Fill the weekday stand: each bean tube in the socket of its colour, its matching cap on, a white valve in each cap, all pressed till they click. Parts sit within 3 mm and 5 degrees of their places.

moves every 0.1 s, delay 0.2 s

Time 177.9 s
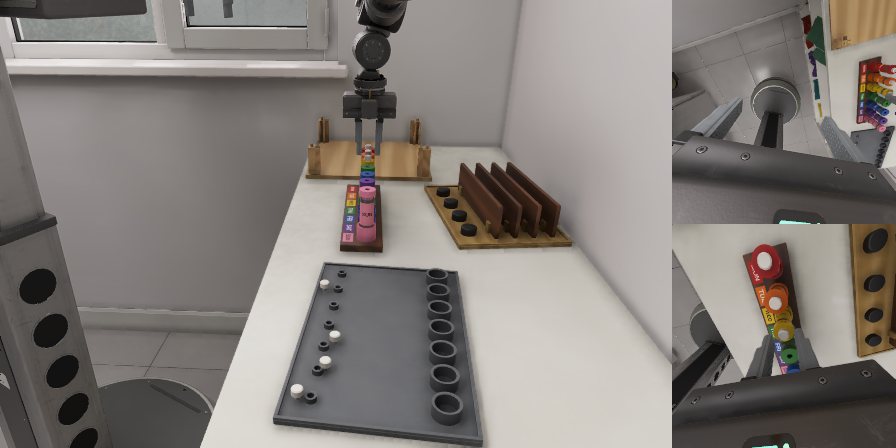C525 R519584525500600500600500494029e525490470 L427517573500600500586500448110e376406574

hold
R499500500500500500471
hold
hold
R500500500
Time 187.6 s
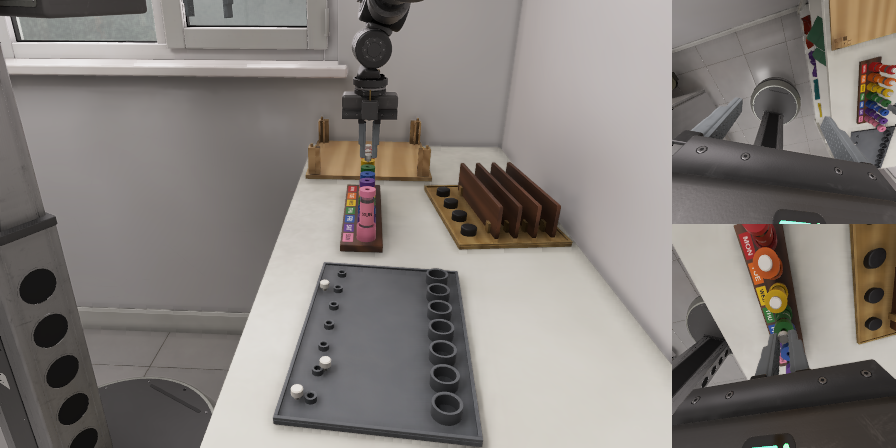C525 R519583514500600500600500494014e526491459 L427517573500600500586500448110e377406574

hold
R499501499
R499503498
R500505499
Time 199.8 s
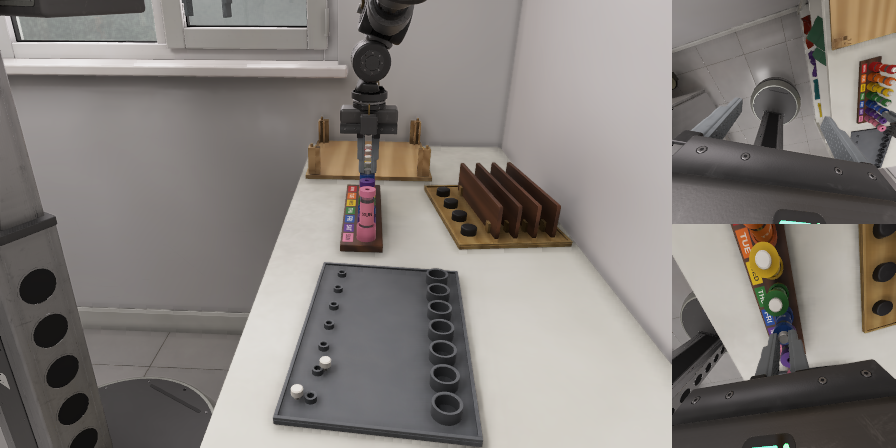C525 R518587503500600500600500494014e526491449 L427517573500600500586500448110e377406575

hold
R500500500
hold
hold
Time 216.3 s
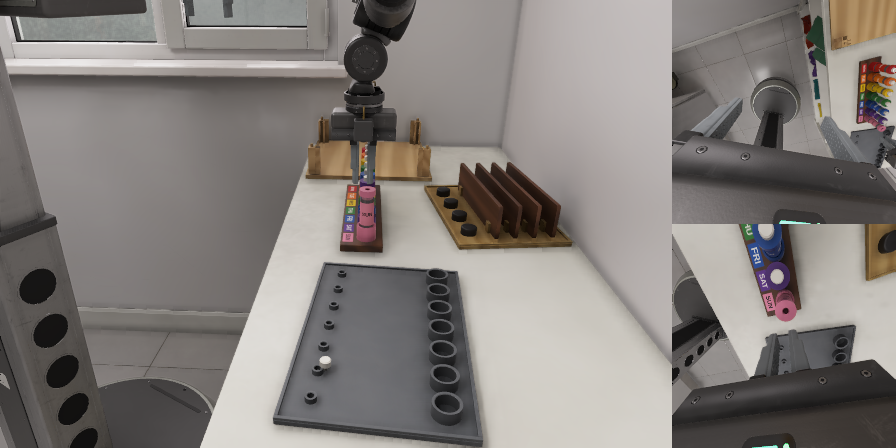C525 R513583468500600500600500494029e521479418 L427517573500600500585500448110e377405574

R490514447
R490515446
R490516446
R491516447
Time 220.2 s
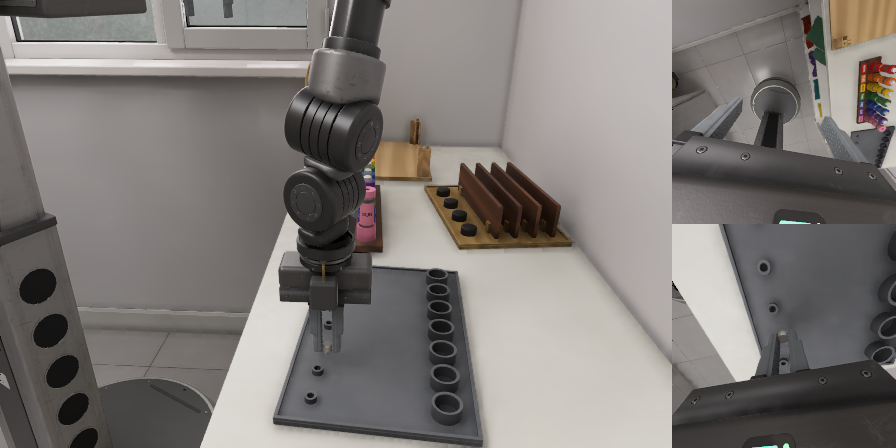C525 R500606393500600500600500494014e514474404 L427517573500600500586500448110e377406574

R511482554
R511483554
R511483554
R511483554
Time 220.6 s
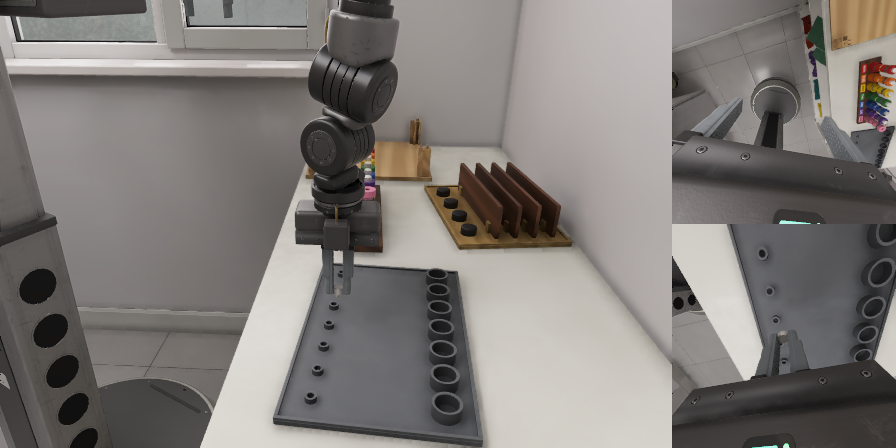C525 R504597415500600500600500494014e516466406 L427517573500600500586500448110e377406574

R511482553
R510483554
R510483554
R510483554
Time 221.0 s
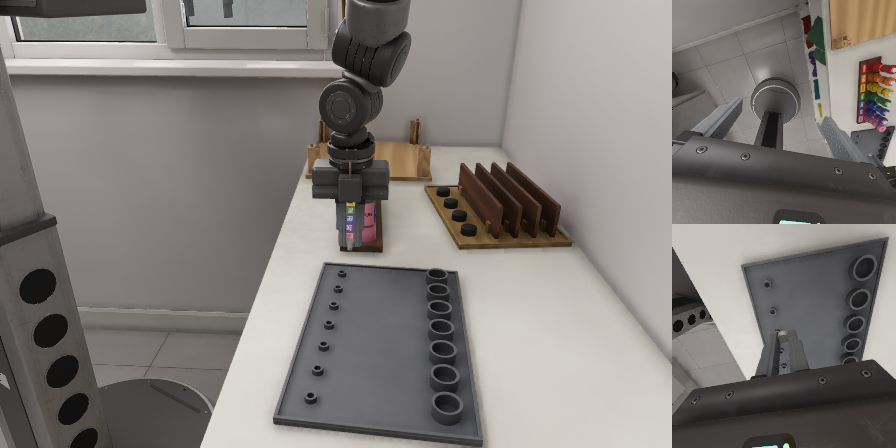C525 R508590438500600500600500494014e517466408 L427517573500600500586500448110e377406574

R511483554
R510485553e509527523
R511488554e511528532
R510494549
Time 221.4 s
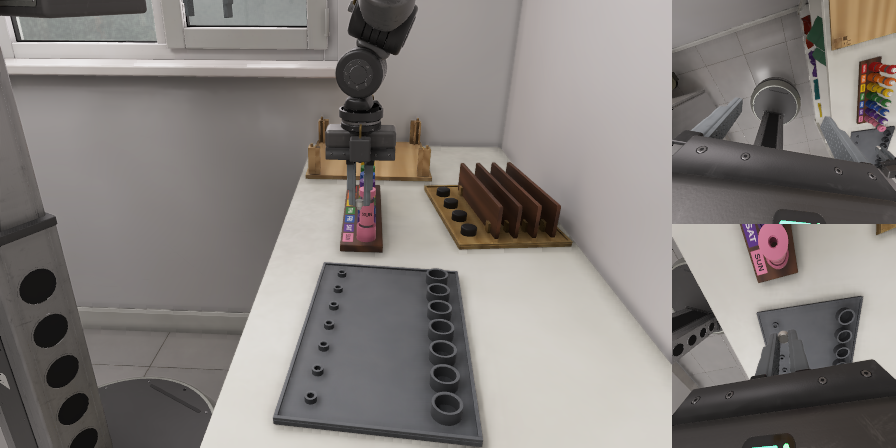C525 R513583461500600501600500494014e520476414 L427517573500600500586500448110e377406574

R508501540
R504506525
R502507512
R500505503
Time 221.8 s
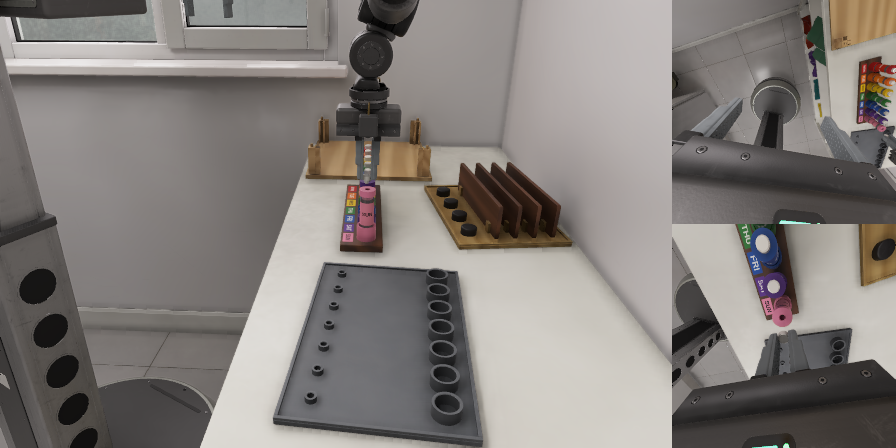C525 R516581480500600500600500494014e523485427 L427517573500600500585500448110e377406574

hold
R499501499
hold
R500500500
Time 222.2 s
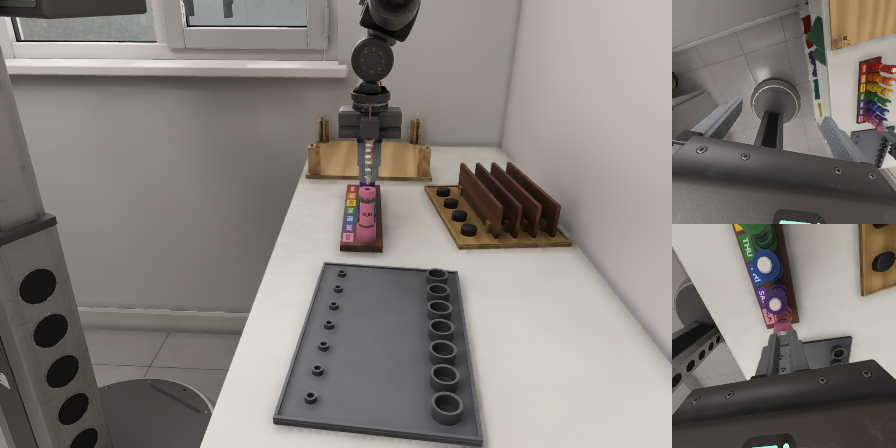C525 R517583481500600500600500494014e523486428 L427517573500600500586500448110e377406574

R500500500
R499502498
R499504497
R499505498
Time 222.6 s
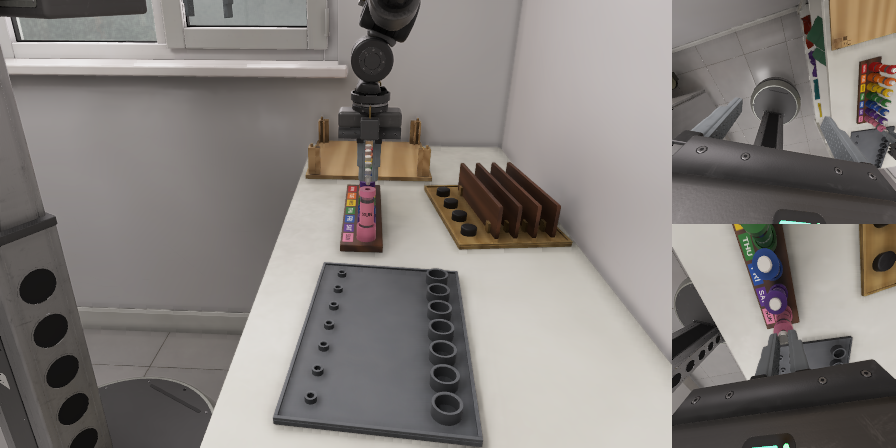C525 R517583481500600500600500494014e523486427 L427517573500600500586500448110e377406574

R500506500
R500507501
R500507500
R499507500
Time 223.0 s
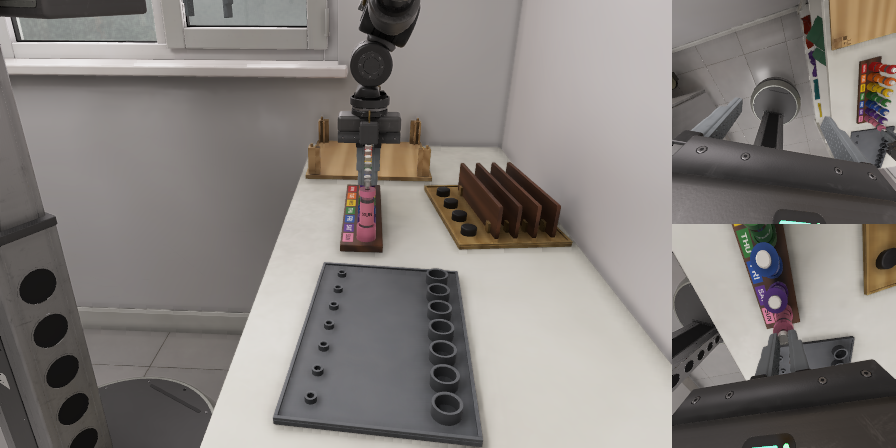C525 R516586480500600500600500494014e523487428 L427517573500600500586500448110e377406574

R499505500
hold
hold
hold
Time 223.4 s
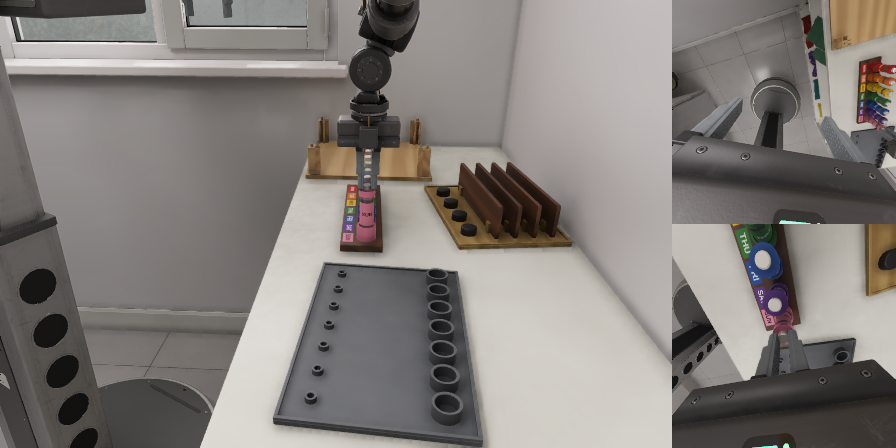C525 R516587481501600500600499494014e523488428 L427517573500600500586500448110e377406574

R500503499
R500501499499500501515
R500500499
R500500500500500500500
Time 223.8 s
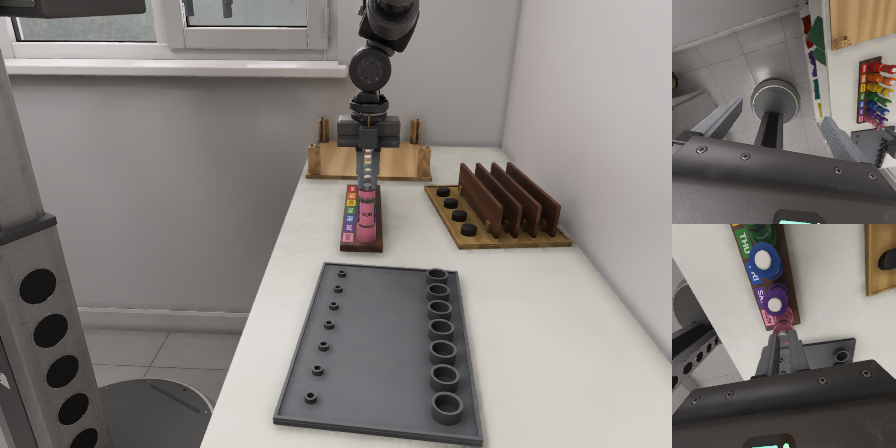C525 R516587481500600500600500494014e523488428 L427517573500600500586500448110e377406574

hold
hold
R500495500
R500492500
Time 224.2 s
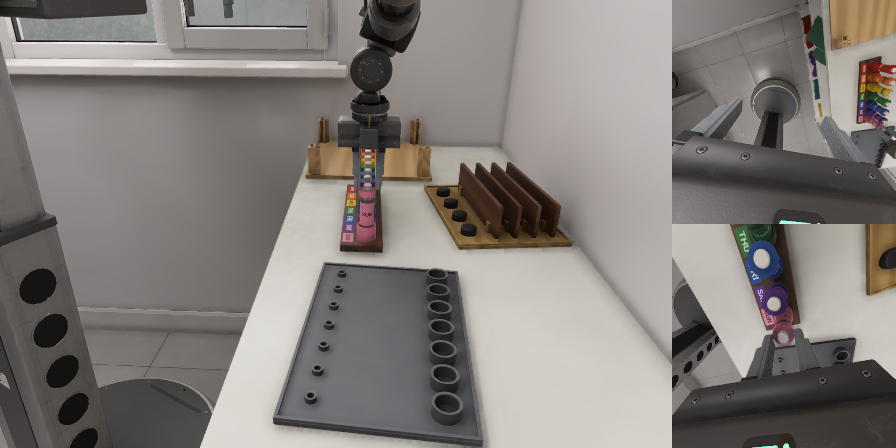C525 R516587480500600500600500494029e523488428 L427517573500600500585500448110e377406574

R500491500
R499493500
hold
R500498500
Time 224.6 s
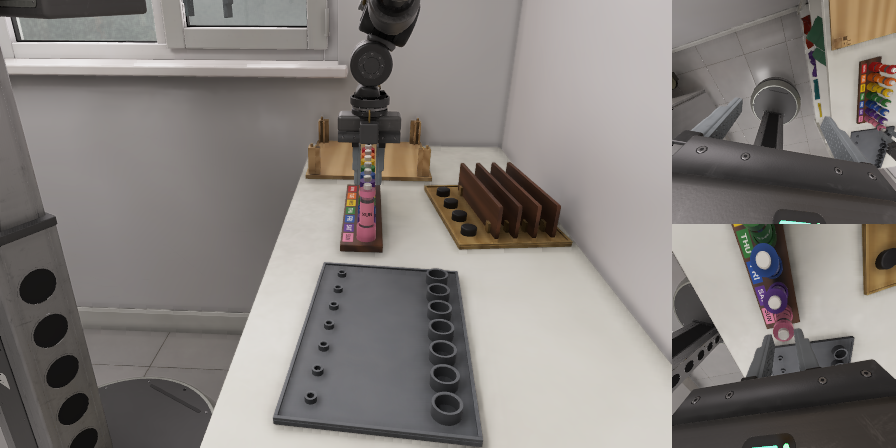C525 R516584480500600500600500494029e523486427 L427517573500600500586500448110e377406574

hold
R500500500500500500472
hold
hold
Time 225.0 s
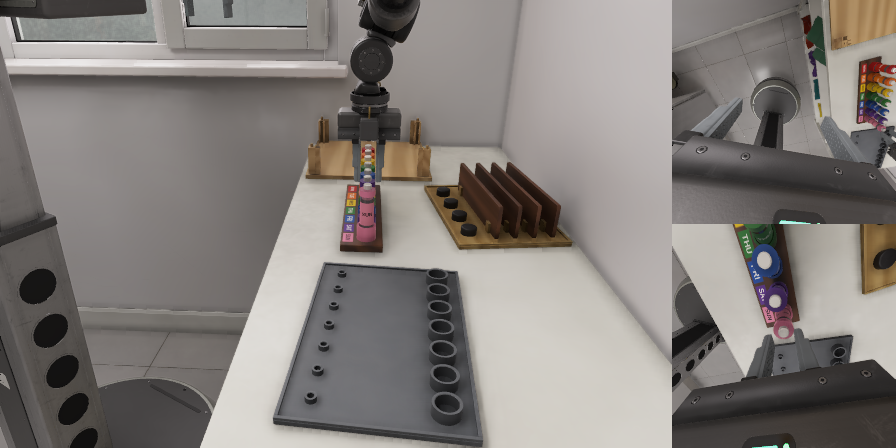C525 R516583480500600500600500494029e523486427 L427517573500600500586500448110e377406574

hold
hold
hold
R500501500
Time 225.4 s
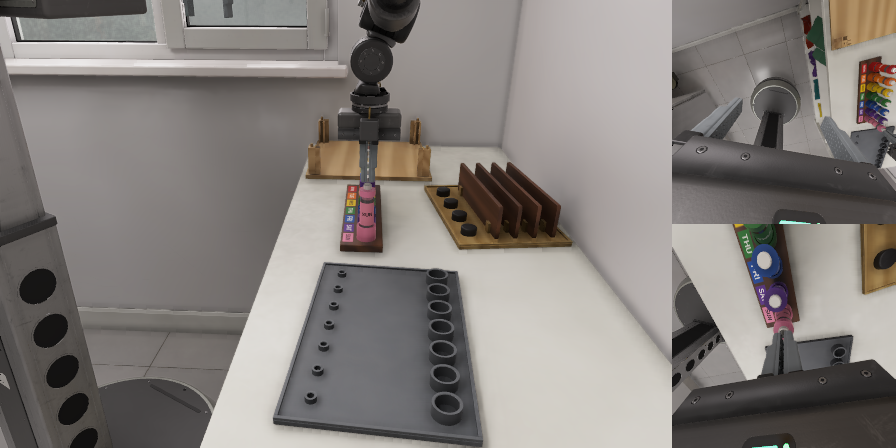C525 R516583480500600500600500494000e523486427 L427517573500600500586500448110e377406574

R500505500
R500508500
R499509500
R500509500
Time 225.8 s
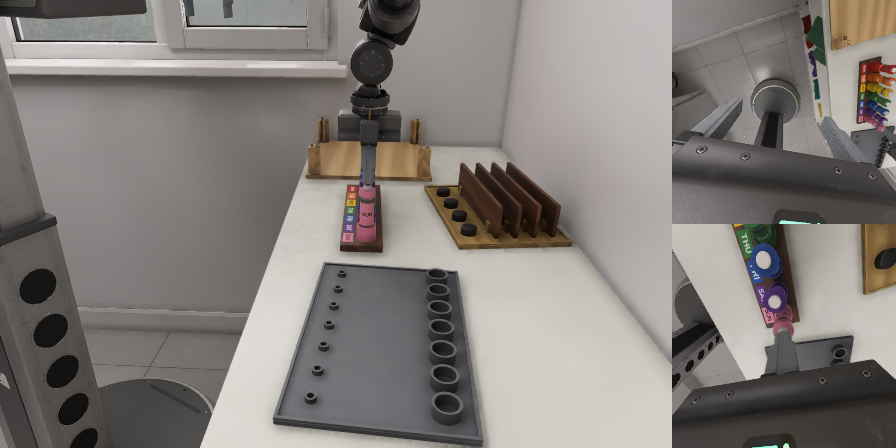C525 R516585480500600500600500494000e523487427 L427517573500600500586500448110e377406574

R499512499
R500514499
R500515499
hold
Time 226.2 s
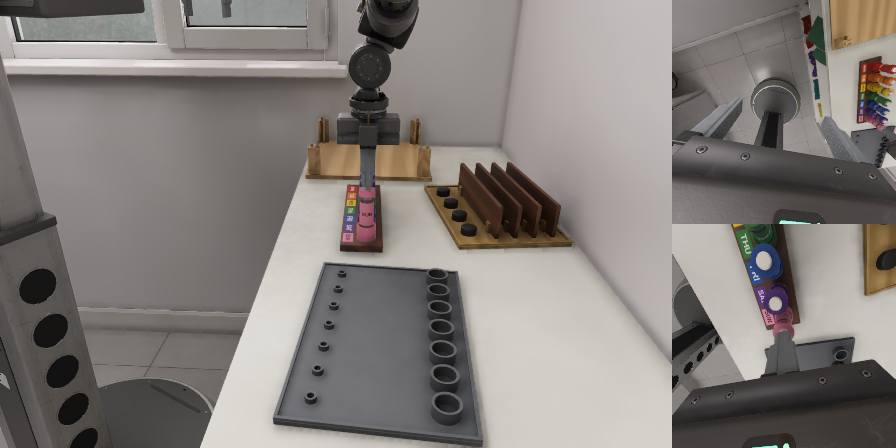C525 R516586481501600500600499494000e523488428 L426517573500600500586500448110e377406574

R500516499
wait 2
R500512498
R500508498
R501504499
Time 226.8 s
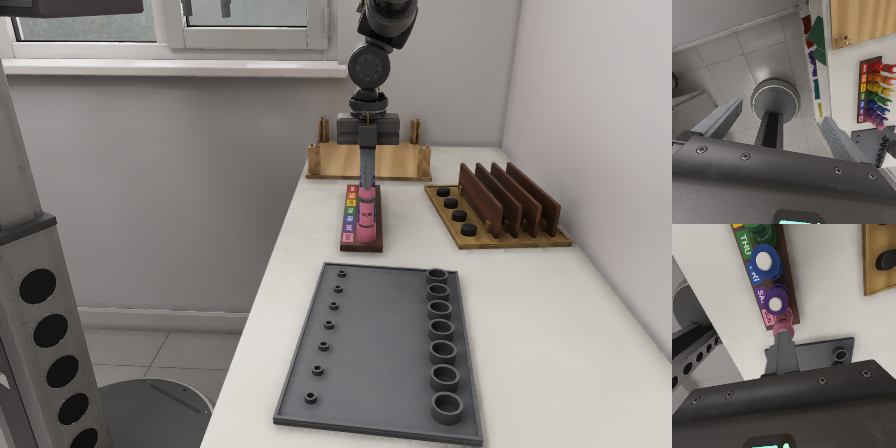C525 R516586481501600500600499494000e523488427 L426517573500600500585500448110e377406574

R500500499
R500495500
R500491502
R500488511
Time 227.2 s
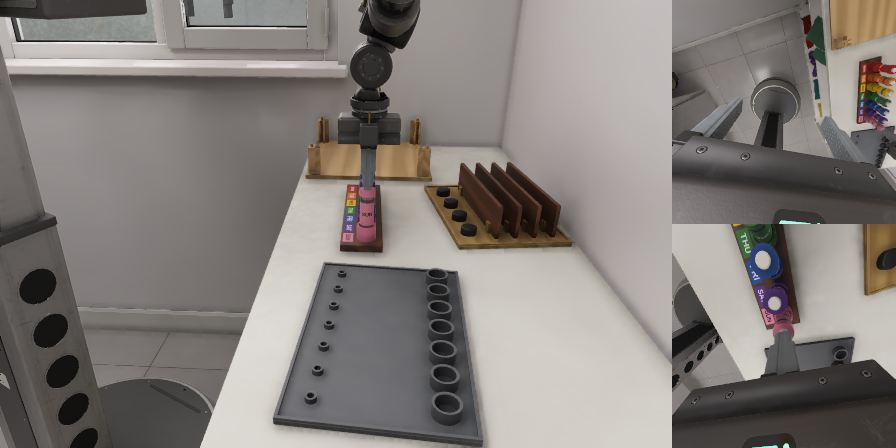C525 R517585480500600500600500494000e523487427 L427517573500600500586500448110e377406574

R500490520
R502496526
R502503525
R502506516
